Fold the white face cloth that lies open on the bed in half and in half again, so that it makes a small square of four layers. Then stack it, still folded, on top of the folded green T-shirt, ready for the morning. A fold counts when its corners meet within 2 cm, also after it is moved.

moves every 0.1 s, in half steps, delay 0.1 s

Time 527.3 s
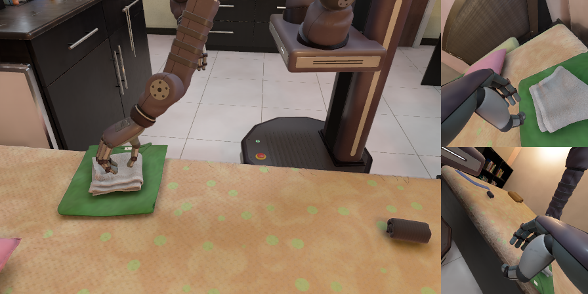C537 R484614534510596472533470410045t515512640i521572641m504572640r488573636l473575621e508513630 L434636421489599496595511529021t515476639i521440640m504440640r488439636l473436621e513519473

L434528593501516497500t500503501
L444528578500516496500m500499500
L457534555t500501500
L467542536
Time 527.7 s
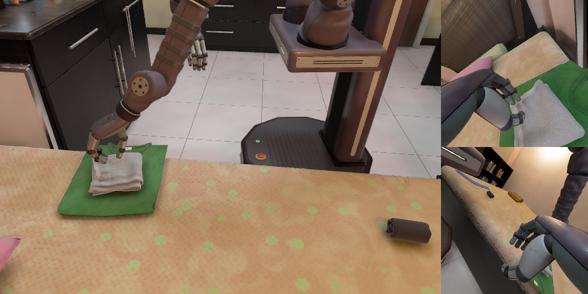C537 R484614534510596472533470410045t515512640i521572641m504572640r488573636l473575621e508513630 L423641437492600498598509519022t515476640i521440640m504439641r488439636l473436621e509525478

L478554514
L485556497
L492548481
L496536472e506552474
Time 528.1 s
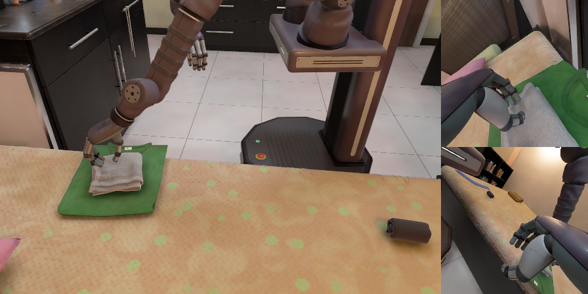C537 R484614534510596472533470410045t515512640i521572641m504572640r488573636l473575621e508513630 L418650441493600498598508517022t515476639i521440640m504439640r488439636l473436621e507534478

L497518465e513538466
L499508464e512532464
L499500464e519522460
L501498465e523520454
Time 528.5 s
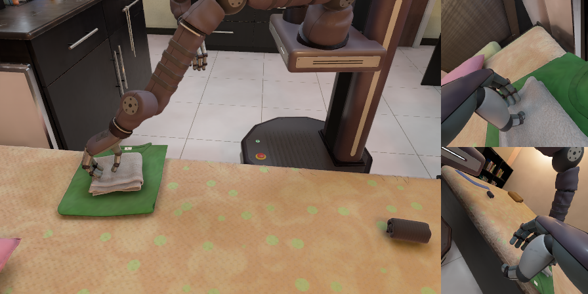C537 R484614534510596472533470410045t515512640i521572641m504572640r488573636l473575621e508513630 L417655436493600498598508517022t515476639i521440640m504439640r488439636l473436621e509541473

L501498465e522524449
Re499500498 L501496463e529524445
Re499500498 L501496463e535530442
Re499500498 L501496463e535534447
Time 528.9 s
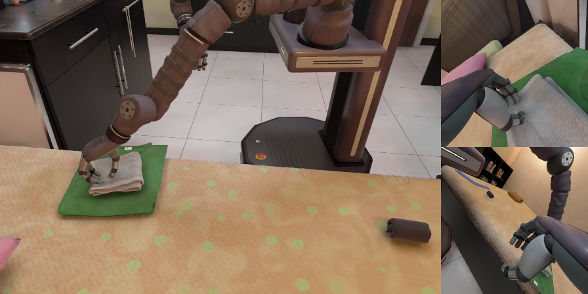C537 R484614534510596472533470410045t515512640i521572641m504572640r488573636l473575621e508513630 L417655430493600498598508517022t515476639i521440640m504439640r488439636l473436621e512544465

Re497502499 L501496463e520532471
L503496464e505526497
L503496469e492526514
L504492470502500499500
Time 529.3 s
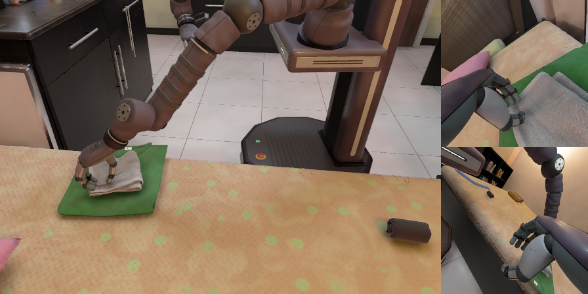C537 R484614534510596472533470410045t515512640i521572641m504572640r488573636l473575621e508512630 L416655423492600498598509517022t515476639i521440640m504439640r488439636l473436621e516549459

L507478467501494502500
L511462462500488504500i500500501
L514444458498482505500
Re498502496 L517438459498480505500e510440485
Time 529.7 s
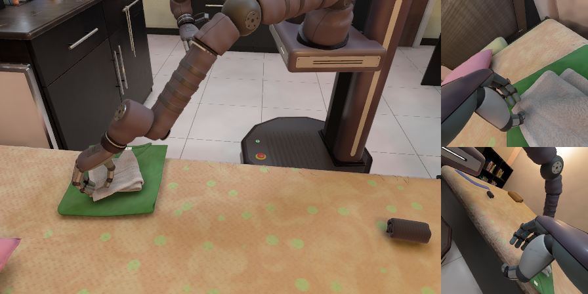C537 R484614534510596472533470410045t515512640i521572641m504572640r488573636l473575621e508512630 L417652417491600498598509520022t515476639i521439640m504439640r488439636l473436621e516549459

L515444469498484505500e499444503
L515456478499488503500
L510474490498492501500
L506484494
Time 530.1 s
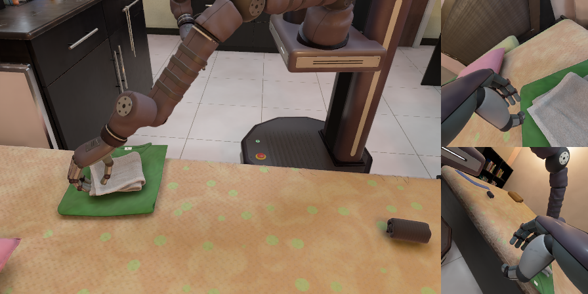C537 R484614534510596472533470410045t515512640i521572641m504572640r488573636l473575621e508512629 L419644411488599497595512529022t515476639i521440641m504439640r488439636l473436621e517540458

hold
L503496501
hold
hold
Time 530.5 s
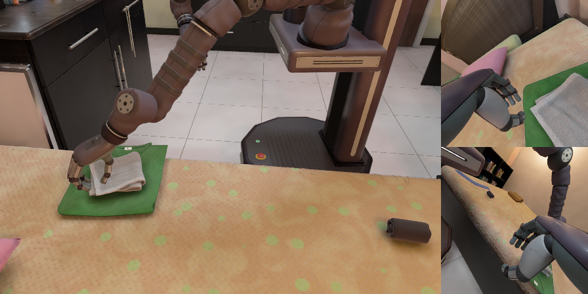C537 R484614534510596472533470410045t515512640i521572641m504572640r488573636l473575621e508512629 L419642410489599496594512531022t515476639i521440641m504439640r488439636l473436621e517538459

L500500513
L499502528
L496506552501500497500
L495510566
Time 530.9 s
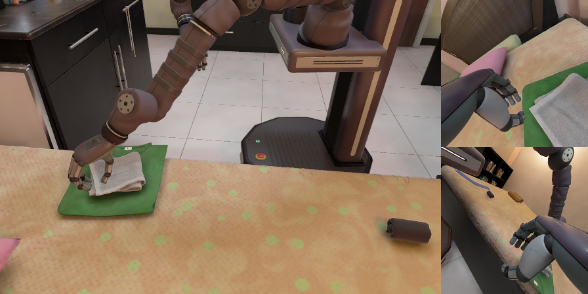C537 R484614534510596472533470410045t515512640i521572641m504572640r488573636l473575621e508512629 L419642411489599496594512531022t515476639i521440641m504439640r488439636l473436621e515538461

L495514578502500495500
L495516578502500495500
L496520564
L498524547
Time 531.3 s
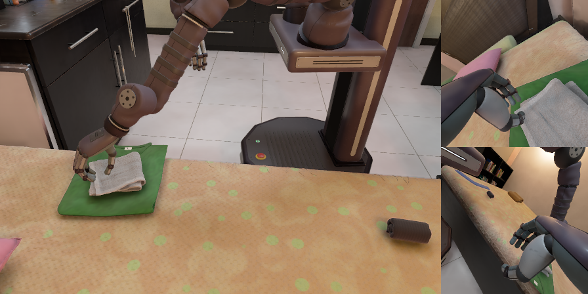C537 R484614534510596472533470410045t515512640i521572641m504572640r488573636l473575621e508512629 L418645423491600497595509531022t515476639i521440641m504439640r488439636l473436621e510536471

L500534530
L501536518
L500536513
L500532513500504500500
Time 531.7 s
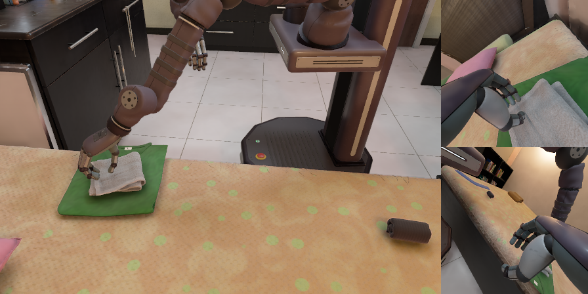C537 R484614534510596472533470410045t515512640i521572641m504572640r488573636l473575621e508512629 L418650429492600498595508531022t515476639i521440641m504439640r488439636l473436621e507539477

L500520516500508500500
L501508518500514500500
L499500523500516500500
L501498522500518500500
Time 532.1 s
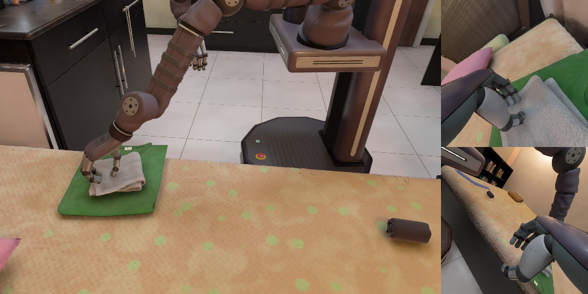C537 R484614534510596472533470410045t515512640i521572641m504572640r488573636l473575621e508512629 L417655432492600498596508528022t515476639i521440641m504439640r488439636l473436621e507542477

L502498524500518500500
L501496522500518500500
L499496523501518502500
L502498520500516500500e506500490
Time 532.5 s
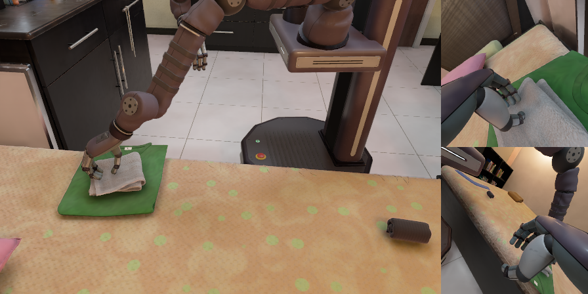C537 R484614534510596472533470410045t515512640i521572641m504572640r488573636l473575621e508512629 L417655435492600499598508517022t515476639i521440641m504439640r488439636l473436621e508541475

L501498515
L500496509500506500500
L502496504
hold
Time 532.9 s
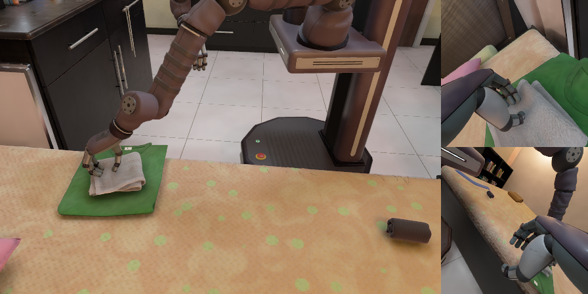C537 R484614534510596472533470410045t515512640i521572641m504572640r488573636l473575621e508513630 L417655438492600499599508510022t515476639i521440641m504439640r488439636l473436621e508541474

L503498501
hold
L501500502
L501506502
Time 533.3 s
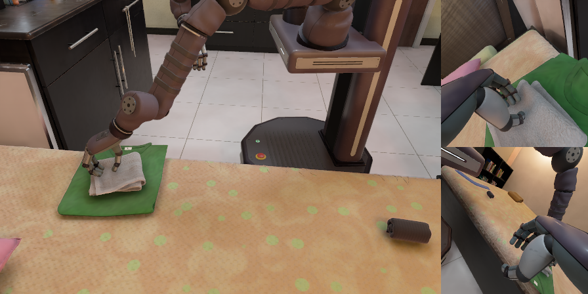C537 R484614534510596472533470410045t515512640i521572641m504572640r488573636l473575621e508513630 L417655438492600499599508510022t515476639i521440641m504439640r488439636l473436621e508541473

L502508504500502500500
L504508507500506500500
L504504511500510500500
L504500516500512500500
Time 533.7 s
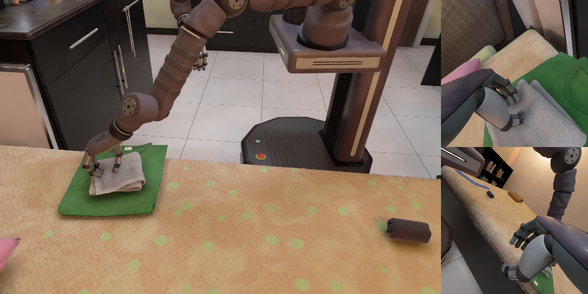C537 R484614534510596472533470410045t515512640i521572641m504572640r488573636l473575621e508513630 L417656438492600499599508509022t515476639i521440641m504439640r488439636l473436621e509542473

L504498516500512500500i500500499
L504498516501512502500
L503498514501510502500
Lt501501500
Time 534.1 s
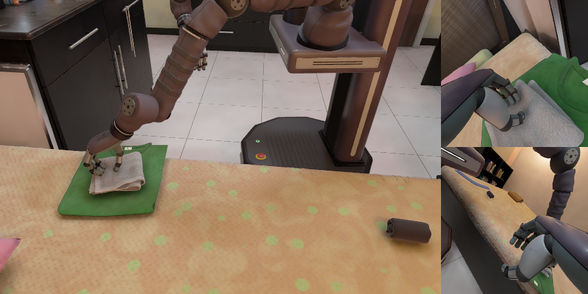C537 R484614534510596472533470410045t515512640i521572641m504572640r488573636l473575621e508513629 L417657440492600500600508502021t515476639i521440640m504439640r488439636l473436621e509542471

hold
hold
hold
hold
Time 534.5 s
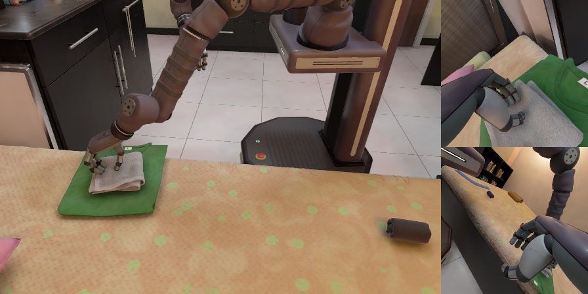C537 R484614534510596472533470410045t515512640i521572641m504572640r488573636l473575621e508513630 L417657441492600500600508499022t515477639i521440640m504439640r488439636l473436621e509542471

Lt501500501
hold
hold
hold
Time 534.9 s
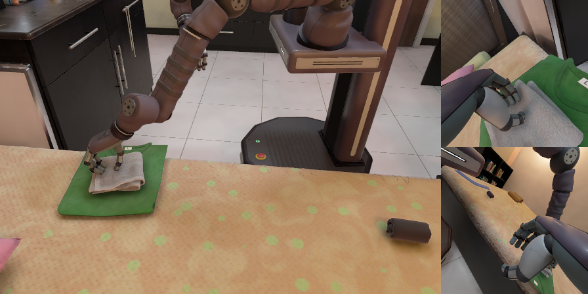C537 R484614534510596472533470410045t515512640i521572641m504572640r488573636l473575621e508513630 L417657441492600500600508499022t515477640i521440640m504439640r488439636l473436621e509542471

L503488501
L503476501
L503460501
L502450499t500500499
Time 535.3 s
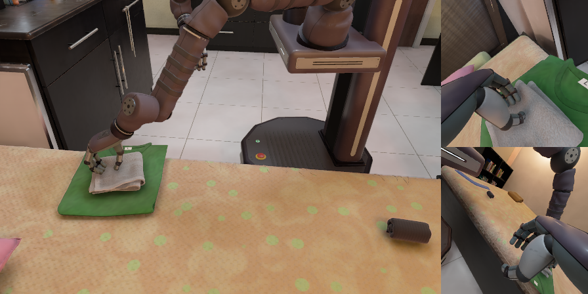C537 R484614534510596472533470410045t515512640i521572641m504572640r488573636l473575621e508513630 L417655441492600500600508499022t515476640i521440640m504439640r488439636l473436621e509541471

L503448489
L503452476500496500500
L504466457500484500500
L504478441500474500500
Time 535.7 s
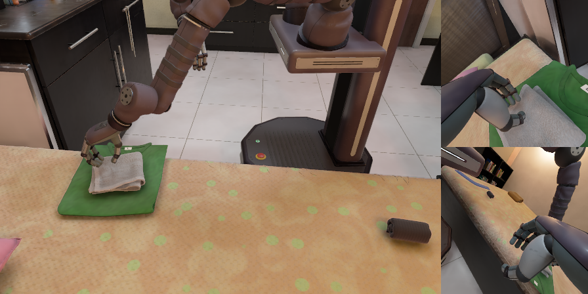C537 R484614534510596472533470410045t515512640i521572641m504572640r488573636l473575621e508513630 L417648440492600500600508500022t516476639i521440640m504439640r488439636l473436621e511534470

L505486422498464501500
L507490408499460503500
L507492405499462503500
L505492409499464503500
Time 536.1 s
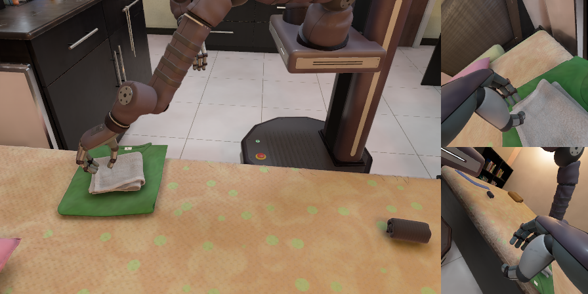C537 R484614534510596472533470410045t515512640i521572641m504572640r488573636l473575621e508513629 L418645428491600499598509517022t516476639i521440640m504439640r488439636l473436621e512534468

L503492430498472501500
L504494452498480501500
L501496477
hold
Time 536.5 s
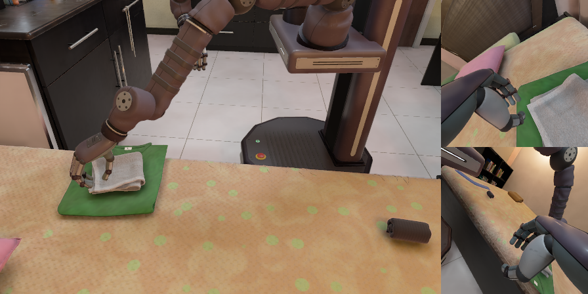C537 R484614534510596472533470410045t515512640i521572641m504572640r488573636l473575621e508513630 L418644414491600497593510535022t515476639i521440640m504439640r488439636l473436621e513538464

L501496497
hold
hold
L499504510500504500500t500502500i500498500m500498500r500497500l500498500
